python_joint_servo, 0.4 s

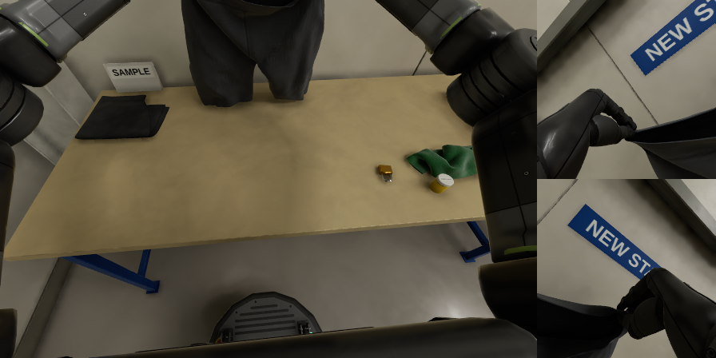R joints 100 24 -79 56 22 -35 62, 805 -187 470, 80 1 -60, 60 0 80, 0, tips 15 35 122, 20 46 124, 3 43 124, -13 47 121, -28 49 109. L joints 101 20 -83 56 19 -40 68, 803 144 469, 79 1 -61, -61 -1 -79, 0, tips 14 -43 125, 22 -49 125, 9 -52 127, -13 -47 121, -27 -49 109. Torso joints 302. Base. Head -5 52. Camera 89 -7 583, 58 -5 -81, -9 -100 0
right.servo_j([1.738, 0.427, -1.370, 0.981, 0.375, -0.612, 1.076])
right.gripper.move(0.000)
right.move_thumb(0.015, 0.035, 0.122)
right.move_index(0.020, 0.046, 0.124)
right.move_middle(0.003, 0.043, 0.124)
right.move_ring(-0.013, 0.047, 0.121)
right.move_little(-0.028, 0.049, 0.109)
left.servo_j([1.771, 0.349, -1.443, 0.975, 0.332, -0.690, 1.188])
left.gripper.move(0.000)
left.move_thumb(0.014, -0.043, 0.125)
left.move_index(0.022, -0.049, 0.125)
left.move_middle(0.009, -0.052, 0.127)
left.move_ring(-0.013, -0.047, 0.121)
left.move_little(-0.027, -0.049, 0.109)
torso.move(0.302)
base.move(0.000, 0.000, 0.000)
head.move(-0.086, 0.909)

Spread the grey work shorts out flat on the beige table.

right.servo_j([1.664, 0.647, -1.385, 1.456, 0.383, -0.876, 1.164])
right.move_thumb(0.019, 0.062, 0.111)
right.move_index(0.019, 0.028, 0.115)
right.move_middle(0.005, 0.038, 0.120)
right.move_ring(-0.013, 0.048, 0.121)
left.servo_j([1.721, 0.555, -1.478, 1.451, 0.349, -0.961, 1.281])
left.gripper.move(0.001)
left.move_thumb(0.020, -0.082, 0.105)
left.move_index(0.018, -0.028, 0.115)
left.move_middle(0.005, -0.039, 0.120)
torso.move(0.303)
head.move(-0.084, 0.907)
